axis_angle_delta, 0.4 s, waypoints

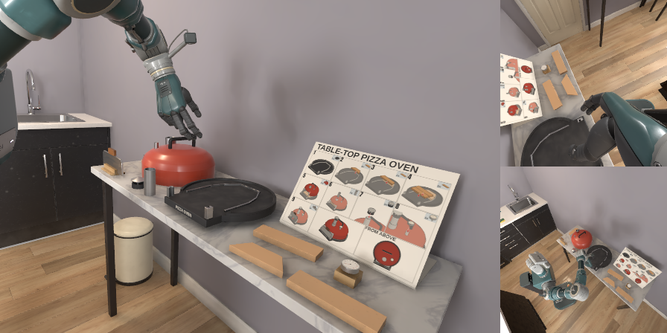R 532 -39 1179, 66 29 -69, -24 -79 -56, 68, tips 15 5 124, 23 88 126, 6 88 125, -10 40 66, -21 39 60. Base. Camera 342 -794 1284, 41 87 -26, 91 -40 9

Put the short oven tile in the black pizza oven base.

position: -1.7 3.6 -2.4; rotation: 0.83 0.55 0.13 25.7; gripper: 6.8; thumb: 0.0 0.0 0.0; index: 0.0 0.0 0.0; middle: 0.0 0.0 0.0; ring: 0.0 0.0 -0.1; little: 0.0 0.0 0.0
